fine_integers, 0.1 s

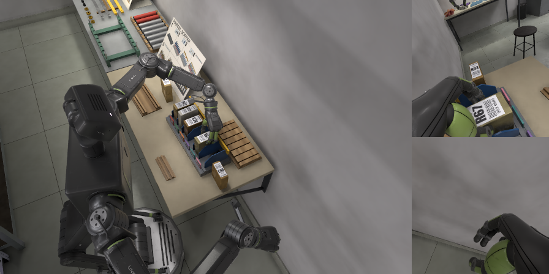R 521 -322 263, 2 1 -100, 100 1 2, 26, tips 15 26 125, 24 67 125, 6 67 125, -10 40 66, -22 39 59. L 440 232 144, -30 -11 -95, -30 95 -1, 41, tips 16 -18 125, 24 -74 125, 6 -74 125, -10 -43 56, -22 -42 51. Base. Camera 249 -611 1326, 13 58 -81, 98 -20 1
52085,-32187,26281,22010,22305,278,2585,1499,2616,12453,2405,6699,12537,643,6703,12491,-974,4018,6597,-2154,3914,5934,43981,23164,14390,4290,-27935,897,4072,1579,-1805,12470,2399,-7371,12550,632,-7384,12489,-1026,-4317,5590,-2199,-4154,5110,0,0,0

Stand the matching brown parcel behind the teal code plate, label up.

52075,-32223,26273,22008,22307,273,2570,1504,2568,12443,2401,6778,12540,645,6697,12494,-977,4025,6558,-2135,3914,5937,43937,23103,14097,4297,-27928,877,2576,1707,-3286,12243,2260,-6661,12414,607,-6675,12300,-1062,-4267,5557,-2155,-4153,5101,2,-5,-1
